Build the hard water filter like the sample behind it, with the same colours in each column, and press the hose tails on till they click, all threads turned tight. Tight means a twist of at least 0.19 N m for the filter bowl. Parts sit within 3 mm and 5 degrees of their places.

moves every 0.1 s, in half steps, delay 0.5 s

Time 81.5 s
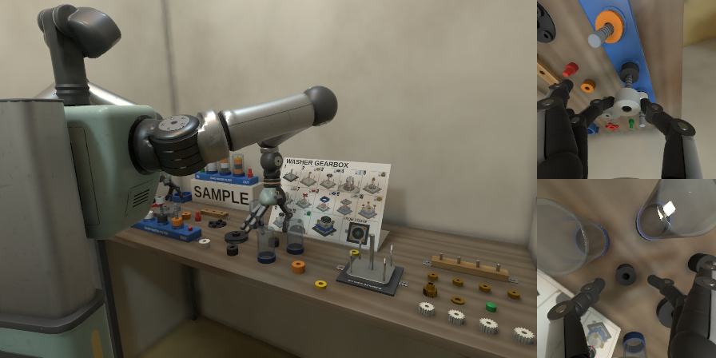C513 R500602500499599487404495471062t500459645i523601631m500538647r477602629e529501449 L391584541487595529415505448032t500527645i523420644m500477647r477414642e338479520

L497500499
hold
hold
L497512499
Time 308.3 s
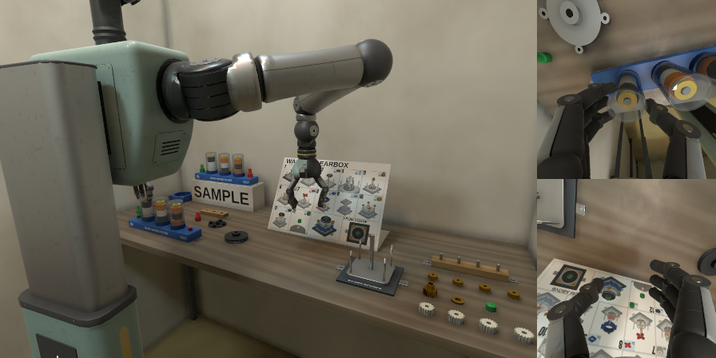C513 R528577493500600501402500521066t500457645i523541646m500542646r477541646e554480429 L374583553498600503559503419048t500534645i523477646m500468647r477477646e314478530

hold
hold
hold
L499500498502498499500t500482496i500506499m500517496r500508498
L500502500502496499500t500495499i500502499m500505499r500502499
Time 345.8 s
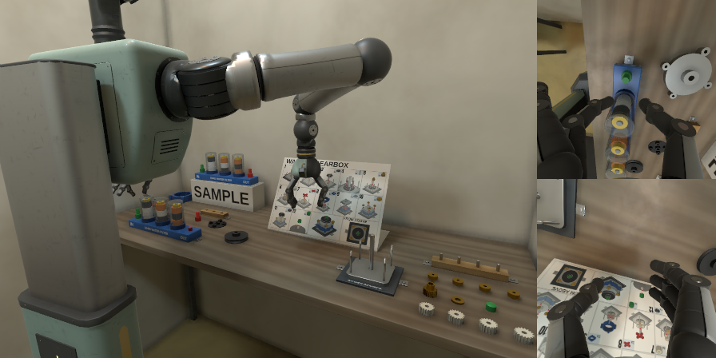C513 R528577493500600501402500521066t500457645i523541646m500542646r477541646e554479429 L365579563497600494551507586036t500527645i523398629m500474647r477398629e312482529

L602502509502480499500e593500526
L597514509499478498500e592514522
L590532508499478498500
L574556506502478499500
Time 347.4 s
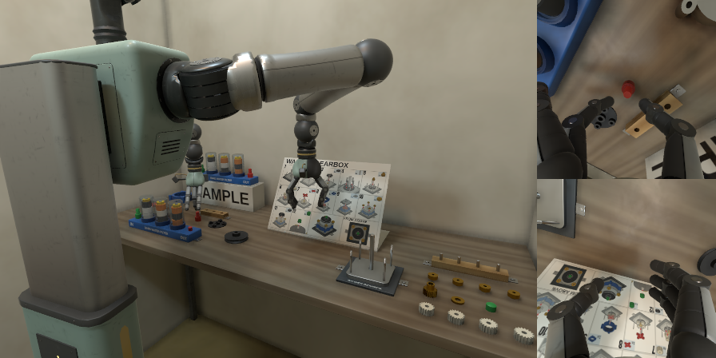C513 R528577493500600501402500521066t500457645i523541646m500542646r477541646e554479429 L421600569500600491496509600036t500527645i523398629m500474647r477398629e363493545

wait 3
L498510496t500497500m500503500
L498522496t500495500m500505500
L498532496
L497536499502500499500t500495500m500505500
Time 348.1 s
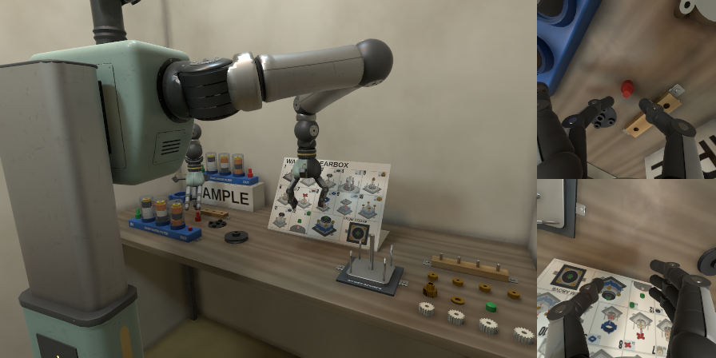C513 R528577493500600501402500521066t500457645i523541646m500542646r477541646e554479429 L421600569500600492496508600036t500527645i523398629m500474647r477398629e363493545

L497532499t500495500m500505500
L497522499m500505500
L497510497t500495500m500505500
Lt500496500m500505500
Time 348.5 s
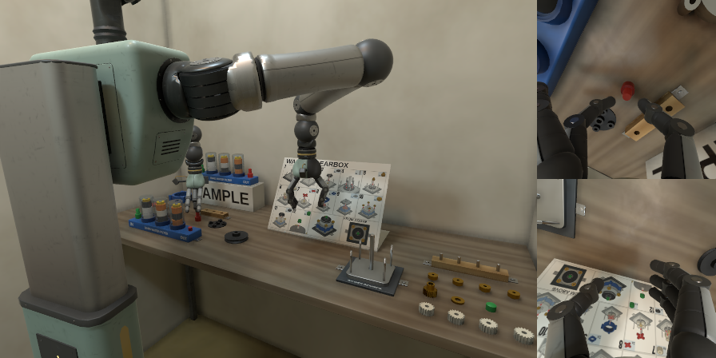C513 R528577493500600501402500521066t500457645i523541646m500542646r477541646e554479429 L421603569500600492496508600030t500525645i523398629m500477647r477398629e364494545

Lt500496500m500502500
L497498499t500498499m500503499
Lt500496498i500503503m500508497r500503503
Lt500496498i500505504r500506505
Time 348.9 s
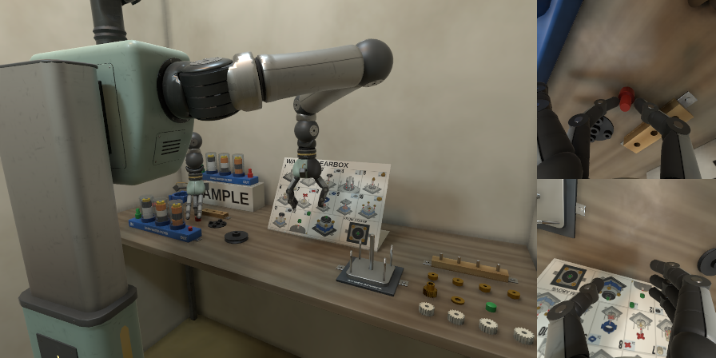C513 R528577493500600501402500521066t500457645i523541646m500542646r477541646e554479429 L421610569500600492496508600020t500520645i523398629m500483647r477398629e365499545

L497494499t500495498i500506505m500508497r500506505
L499474498i500506505r500505504
L499446498t500494498i500506505m500508497r500506505
L497416499i500507505m500510496r500507505
L498398496t500493498i500507505m500511496
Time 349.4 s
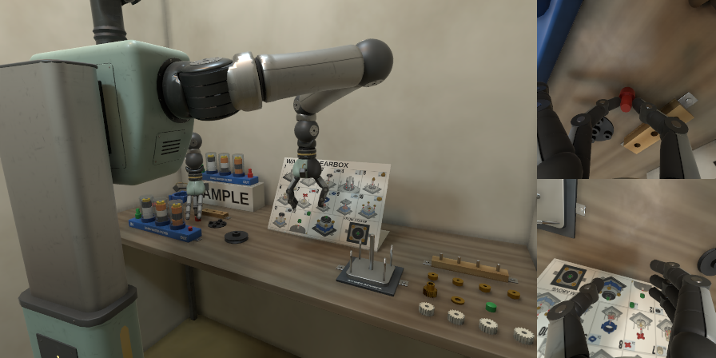C513 R528577493500600501402500521066t500457645i523541646m500542646r477541646e554479429 L421610569501600492496508600014t500517644i523399630m500486646r477399630e365499545

L502394484i500506504
L503404466498500501500t500493498i500506504r500505503
L509428440i500505503m500512496r500505503e491450495
L514460414t500493497m500512495r500506503e496460495
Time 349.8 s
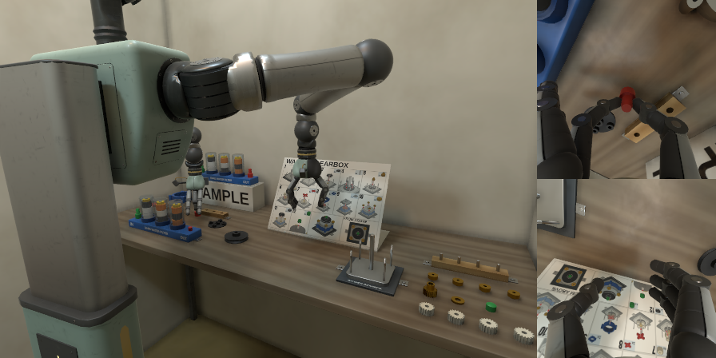C513 R528577493500600501402500521066t500457645i523541646m500542646r477541646e554479429 L421602569501600493496507600013t500517644i523406636m500486646r477406636e363495545

L515488396e501482497
L514512394t500492497i500502501r500504502e507504501
L516524398i500502501r500505502
L516534398
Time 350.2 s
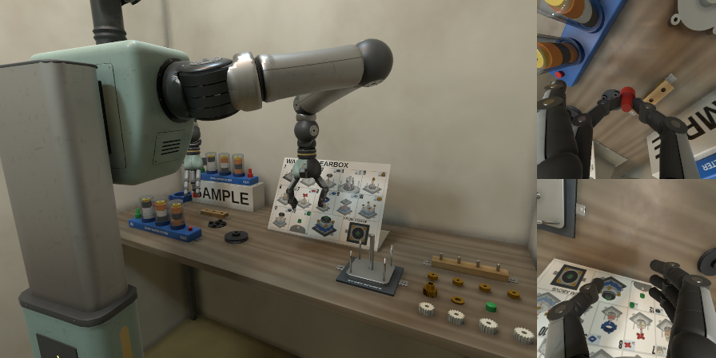C513 R528577493500600501402500521066t500457645i523541646m500542646r477541646e554479429 L422580564501600493496507600012t500516644i523413641m500487646r477412640e358484545

L513550408i500502501r500504502
L511562422
L505560450
L501552476
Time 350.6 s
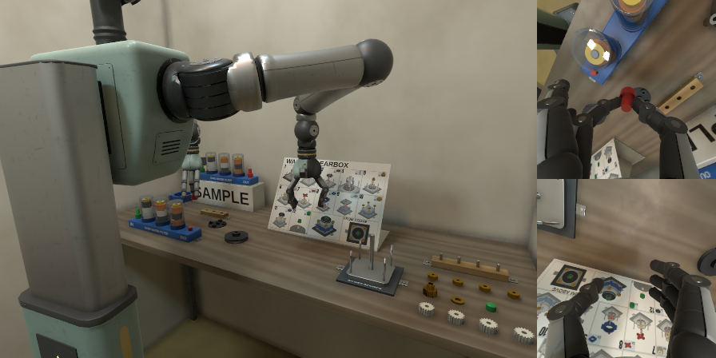C513 R528577493500600501402500521066t500457645i523541646m500542646r477541646e554479429 L425579542500600493496507600012t500516644i523416643m500487646r477418643e357479544

L496530491
Li500502501
hold
hold
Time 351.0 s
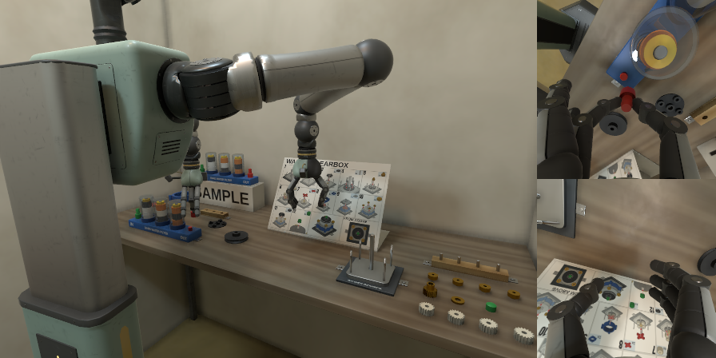C513 R528577493500600501402500521066t500457645i523541646m500542646r477541646e554479429 L428591523500600493496507600012t500516644i523418644m500487646r477422645e364487545

hold
hold
hold
hold
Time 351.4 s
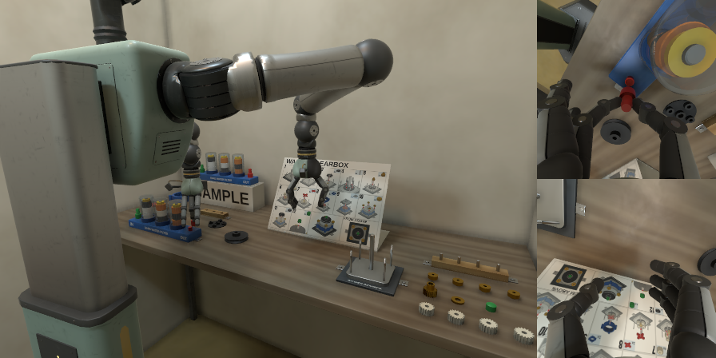C513 R528577493500600501402500521066t500457645i523541646m500542646r477541646e554479429 L428596522500600492496508600012t500516644i523419644m500487646r477422645e366492545

hold
L497500499
L493500499
L491500499
L488500498
L487500499
L487502499
L488502498
L488500498
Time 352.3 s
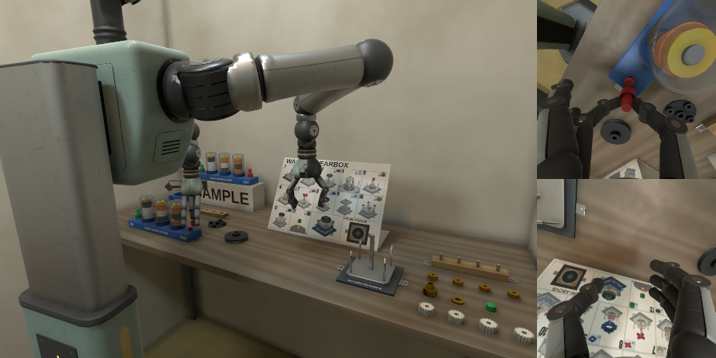C513 R528577493500600501402500521066t500457645i523541646m500542646r477541646e554479429 L428596522500600492496508600012t500516644i523420644m500487646r477422645e365492545

L488500498
L490504498
L493506499
L497508499
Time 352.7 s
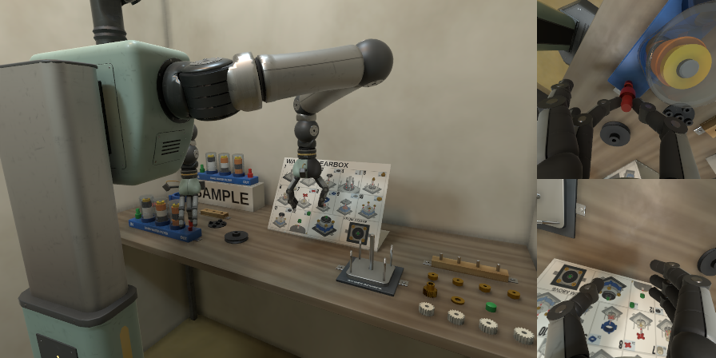C513 R528577493500600501402500521066t500457645i523541646m500542646r477541646e554479429 L426597522500600492496508600012t500516644i523420644m500487646r477422645e363492545

L500508500
L500508500
L497510499
L497510497
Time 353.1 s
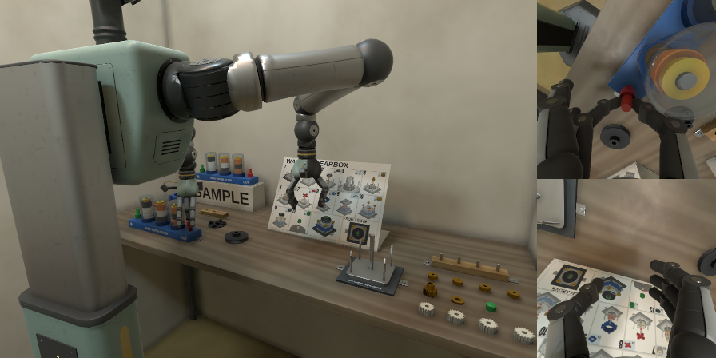C513 R528577493500600501402500521066t500457645i523541646m500542646r477541646e554479429 L424597521500600492496508600012t500516644i523420644m500487646r477422645e362493545

L497510499
L497510499
L497510499
L497498499
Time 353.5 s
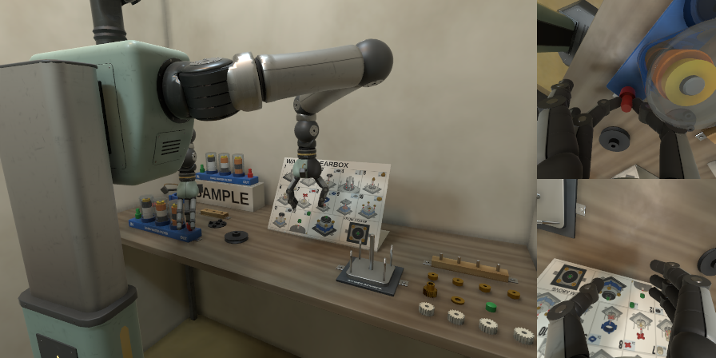C513 R528577493500600501402500521066t500457645i523541646m500542646r477541646e554479429 L424599522500600492496508600012t500516644i523420644m500487646r477422645e362494545

hold
hold
hold
hold
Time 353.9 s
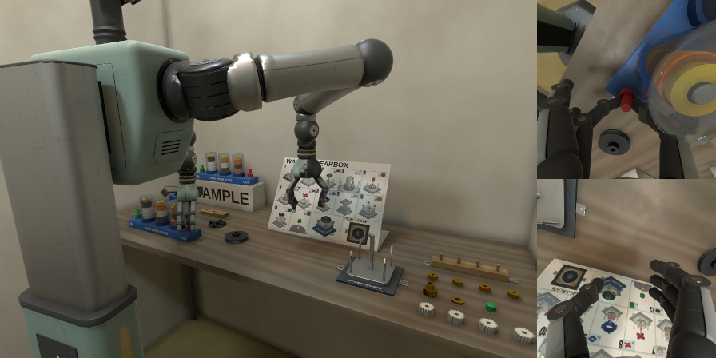C513 R528577493500600501402500521066t500457645i523541646m500542646r477541646e554479429 L424601522500600492496508600012t500516644i523420644m500487646r477422645e362495545

hold
L497500499t500489496i500499499m500521491r500497499
L498502501t500481492m500531483r500497498
L498504501t500480491i500500499m500533481r500499499
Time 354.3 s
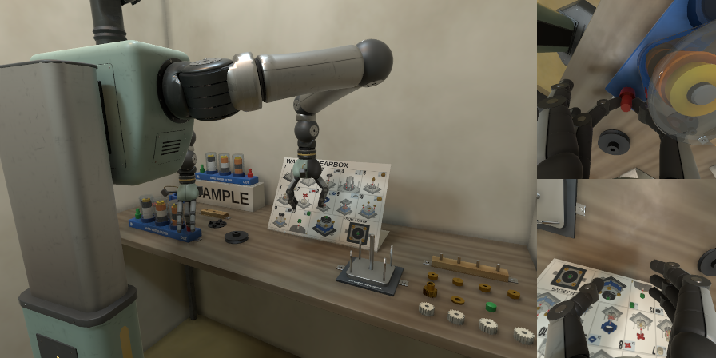C513 R528577493500600501402500521066t500457645i523541646m500542646r477541646e554479429 L424601522500600492496508600012t500515644i523420644m500486646r477422645e362495545

L497508499i500502501
L497512499r500501501
L497516499i500502501r500501501
L497522499t500480490
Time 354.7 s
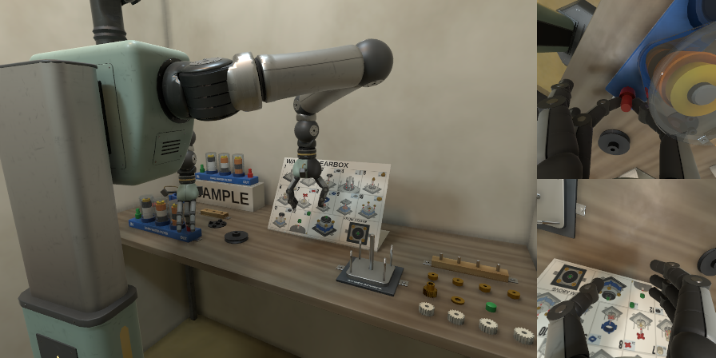C513 R528577493500600501402500521066t500457645i523541646m500542646r477541646e554479429 L424601522500600492496508600011t500515644i523420644m500486646r477422645e362495545

L496526500
L496530500
L497534499
L498500501
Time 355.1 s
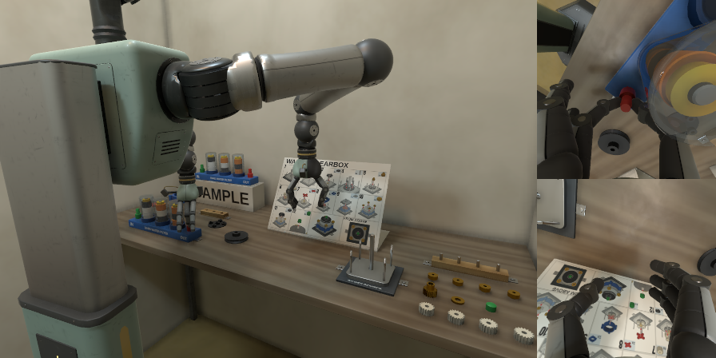C513 R528577492500600501402500521066t500457645i523541646m500542646r477541646e554479429 L424601522501600492496508600011t500515644i523420644m500486646r477421644e362496545

hold
hold
hold
hold
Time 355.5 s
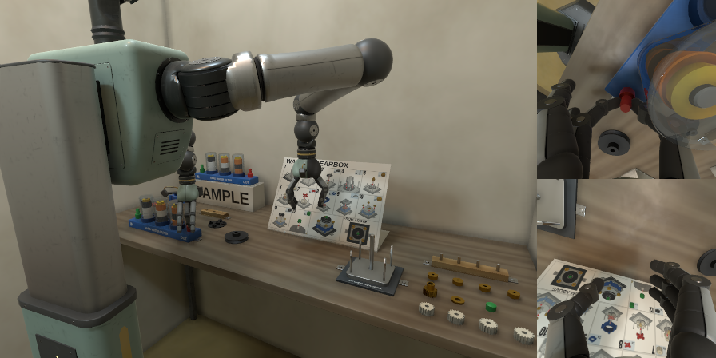C513 R528577492500600501402500521066t500457645i523541646m500542646r477541646e554479429 L424602522501600492496508600011t500514643i523422645m500485645r477422645e362496545

hold
L499500498t500483493i500501500m500531484r500501500
L499498498t500488495m500524489
L499496498t500491497m500520492
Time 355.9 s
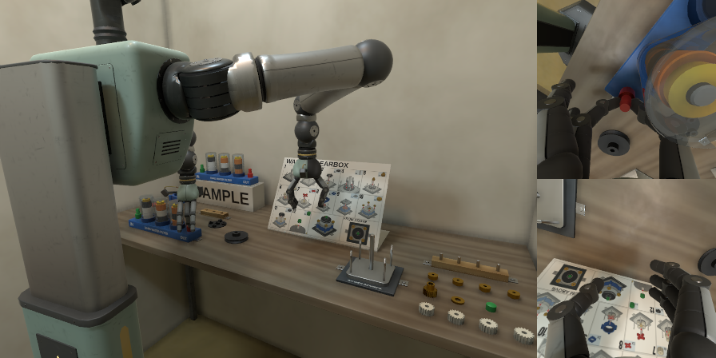C513 R528577493500600501402500521066t500457645i523541646m500542646r477541646e554479429 L424602522500600491496509600011t500513643i523422645m500485646r477422645e362496545

L499494498t500492498m500516494
L499492498t500494498m500513495
L498492501t500494498m500511495
Lt500495498m500509496
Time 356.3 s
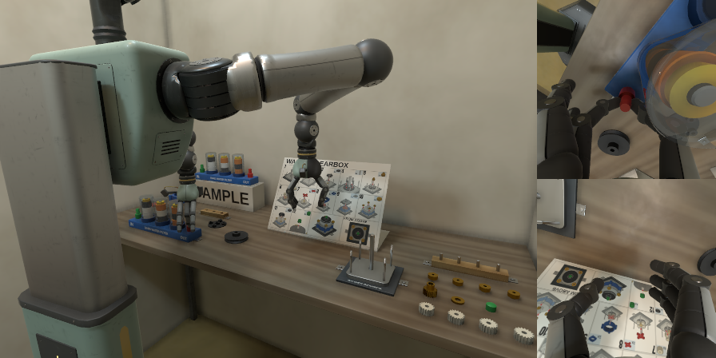C513 R528577493500600501402500521066t500457645i523541646m500542646r477541646e554479429 L424602522500600492496508600011t500514643i523422645m500486646r477422645e362496545

Li500499500m500508496r500499500
L497494499i500498499m500508497r500498499
L497496499t500496498i500497499m500507497r500497499
Lt500497499m500505498
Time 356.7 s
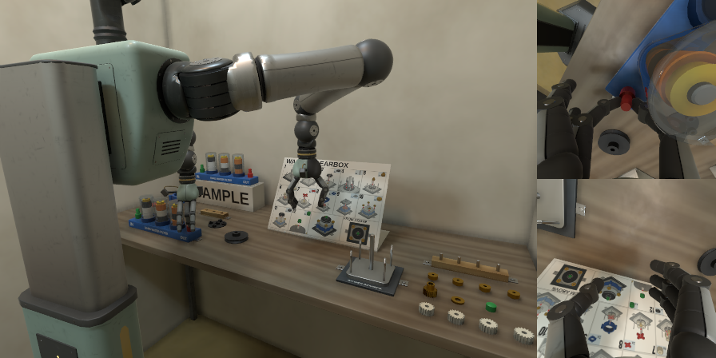C513 R528577493500600501402500521066t500457645i523541646m500542646r477541646e554479429 L424601522500600492496508600011t500515644i523423645m500487647r477423645e362496545

L497498499500498500500t500499500i500500501m500502500r500501500
Lt500501500i500502501m500499500r500502501
hold
Lt500501500
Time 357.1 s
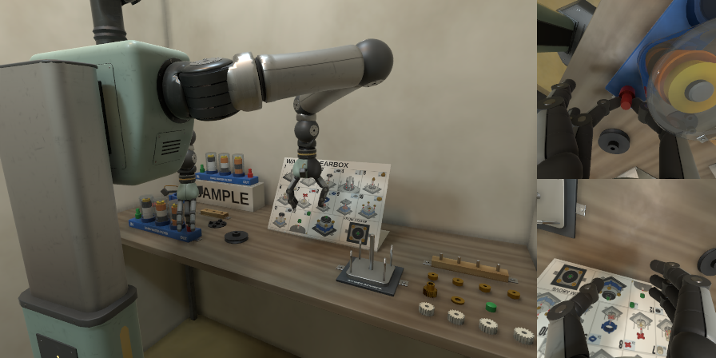C513 R528577493500600501402500521066t500457645i523541646m500542646r477541646e554479429 L424601522500600492496508600011t500515644i523422645m500486646r477422645e362495545

Lt500502500m500499500
Lt500503500m500497500
Lt500507500i500492496m500493500r500492496
Lt500509500i500486492m500491500r500486492
Li500486492r500486492
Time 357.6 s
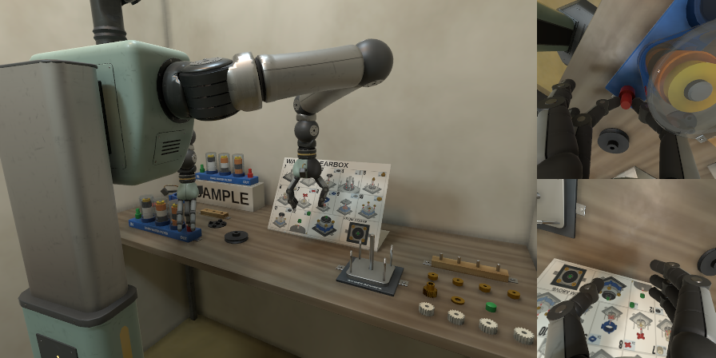C513 R528577493500600501402500521066t500457645i523541646m500542646r477541646e554479429 L424601522500600492495508600015t500517645i523422645m500484647r477422645e362495545

Li500487491r500487491
Li500489492r500489492
L497488499t500503500i500491494m500498499r500491493
L499466498t500506500m500495499
L516448502t500509500i500496497m500492500r500497497
L551444507503500501500t500511500m500489500
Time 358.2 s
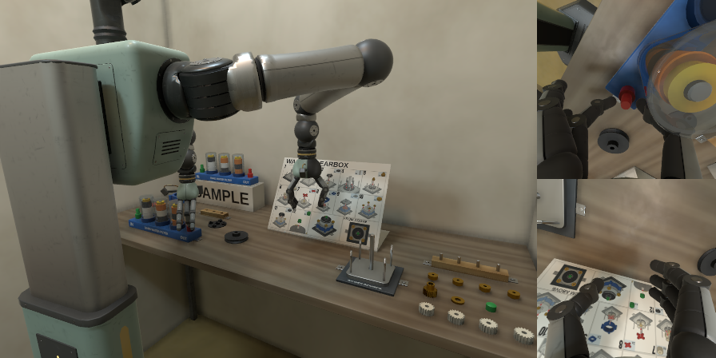C513 R528577493500600501402500521066t500457645i523541646m500542646r477541646e554479429 L424601522500600492495508600030t500524645i523411639m500477647r477410639e362495545

L579450512504500500500t500509500m500491500
L595462514506500500500m500494500r500497497e590474488
L602470516506500500500r500497497e599474482
L602474516506500500500e602466475
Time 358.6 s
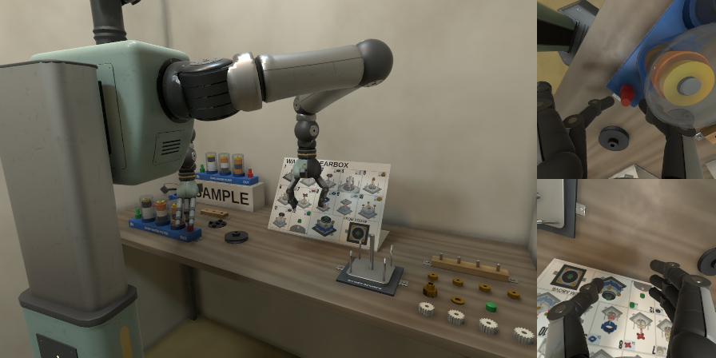C513 R528577493500600501402500521066t500457645i523541646m500542646r477541646e554479429 L424597522500600492495508600037t500528645i523399631m500474646r477399631e361493545

L590478514506500500500e592466470
L567482511506500500500r500497498
L542488506
L519492503r500497497
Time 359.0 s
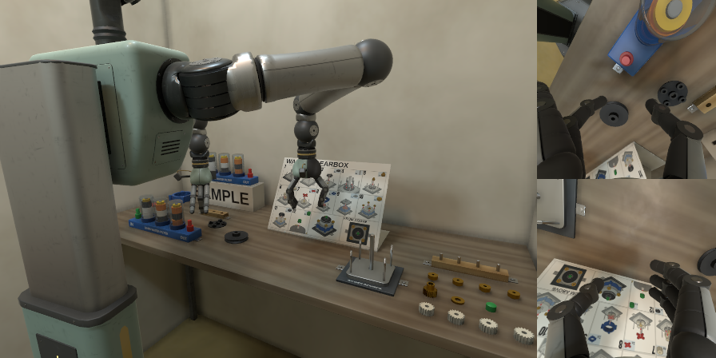C513 R528577493500600501402500521066t500457645i523541646m500542646r477541646e554480429 L440587525500600495495505600057t500538645i523397629m500463646r477400632e375487544

R496498500 L501498502
Lr500499499
hold
hold
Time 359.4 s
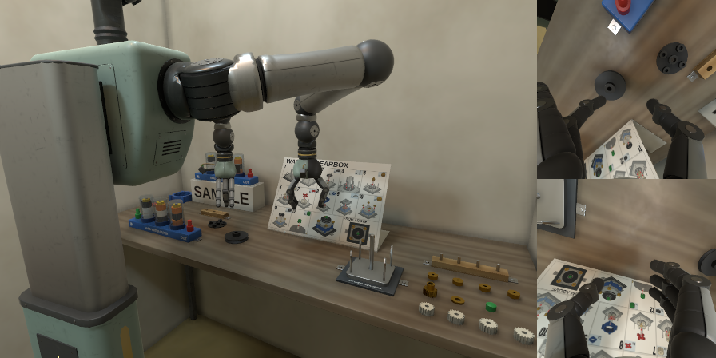C513 R528577493500600501402500521066t500457645i523541646m500542646r477541646e554480429 L460582528499600499495501600059t500539645i523397629m500462646r477400632e394481538

hold
hold
hold
hold
